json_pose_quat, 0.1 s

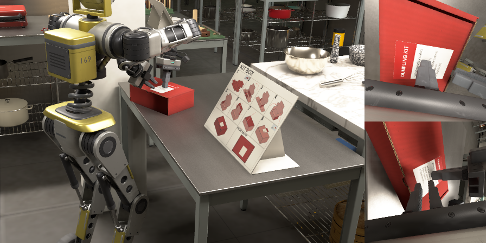R 349 -9 915, 76 -3 -65, 65 -3 76, 14. L 418 -17 896, -26 -4 -96, -96 4 26, 0. Base. Camera -1069 -1391 1583, 70 60 -39, 66 -75 2
{"right": {"position": [0.349, -0.009, 0.915], "rotation": [0.303, 0.655, 0.628, 0.292], "gripper": 0.014}, "left": {"position": [0.418, -0.017, 0.896], "rotation": [0.107, 0.687, -0.715, -0.078], "gripper": 0.000}, "base": [0.000, 0.000, 0.000]}

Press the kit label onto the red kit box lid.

{"right": {"position": [0.357, 0.040, 0.926], "rotation": [0.303, 0.656, 0.627, 0.291]}, "left": {"position": [0.418, -0.017, 0.903], "rotation": [0.068, 0.690, -0.720, -0.034], "gripper": 0.040}}
